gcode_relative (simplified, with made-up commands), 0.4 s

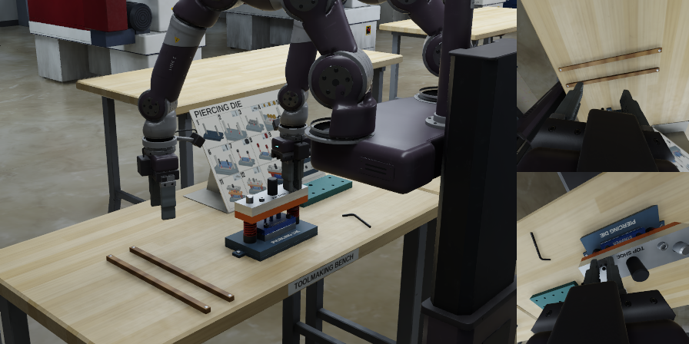R 358 -18 141, 0 0 -100, 22 98 -1, 17. L 389 359 184, 1 0 -100, 93 -37 1, 70. Base. Camera -702 1198 736, 66 -68 -33, -72 -69 0

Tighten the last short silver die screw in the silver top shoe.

T1 G91 G1 X0.0 Y-3.1 Z0.0 A0.0 B-0.3 C24.2 S0.0
